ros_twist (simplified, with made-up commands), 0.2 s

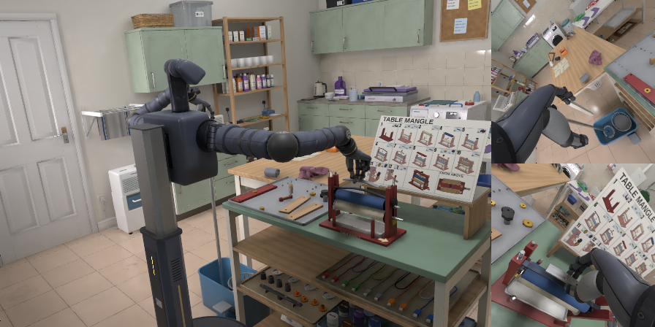R 456 -539 210, 3 -5 -100, 100 0 3, 13, tips 15 31 124, 23 59 125, 6 59 125, -10 43 56, -22 42 51. L 411 345 388, 0 1 -100, -100 0 0, 75, tips 15 -2 125, 24 -92 125, 6 -92 126, -10 -40 66, -21 -40 59. Base. Camera -815 -1355 701, 63 73 -26, 74 -67 -8

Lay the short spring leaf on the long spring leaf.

right_twist: {linear: {x: -0.004, y: 0.003, z: -0.001}, angular: {x: -0.17, y: -0.13, z: -0.04}}
right_gripper: {position: 0.000}
right_thumb: {thumb_x: 0.000, thumb_y: 0.000, thumb_z: 0.000}
right_index: {index_x: 0.000, index_y: 0.000, index_z: 0.000}
right_middle: {middle_x: 0.000, middle_y: 0.000, middle_z: 0.000}
right_ring: {ring_x: 0.000, ring_y: 0.000, ring_z: 0.000}
right_little: {little_x: 0.000, little_y: 0.000, little_z: 0.000}
left_twist: {linear: {x: 0.000, y: 0.000, z: 0.000}, angular: {x: 0.00, y: 0.00, z: 0.00}}
left_gripper: {position: 0.075}
left_thumb: {thumb_x: 0.000, thumb_y: 0.000, thumb_z: 0.000}
left_index: {index_x: 0.000, index_y: 0.000, index_z: 0.000}
left_middle: {middle_x: 0.000, middle_y: 0.000, middle_z: 0.000}
left_ring: {ring_x: 0.000, ring_y: 0.000, ring_z: 0.000}
left_little: {little_x: 0.000, little_y: 0.000, little_z: 0.000}
cmd_vel: {linear: {x: 0.000, y: 0.000}, angular: {z: 0.00}}
